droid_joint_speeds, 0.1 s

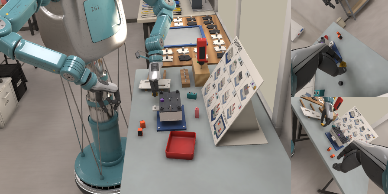R joints 50 73 -74 98 103 -37 -48, 413 -342 952, 0 0 -100, 58 82 0, 10, tips 15 29 125, 15 64 125, 7 44 74. L joints 50 19 -90 87 34 -40 26, 397 -29 851, 0 0 -100, -56 83 0, 10, tips 15 -27 124, 16 -61 125, 7 -44 66. Torso joints 435. Base. Camera 1156 -1082 1599, -53 68 -51, 82 57 -9

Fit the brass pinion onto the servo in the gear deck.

[0.00, 0.00, 0.00, -0.01, 0.01, 0.00, -0.01, 0.90, 0.000, 0.000, 0.000, 0.000, 0.000, 0.000, 0.000, 0.000, 0.000, 0.29, 0.03, 0.25, 0.27, 0.28, -0.36, 0.11, 1.00, 0.000, 0.000, 0.000, 0.000, 0.000, 0.000, 0.000, 0.000, 0.000, 0.000, 0.000, 0.000, 0.00]
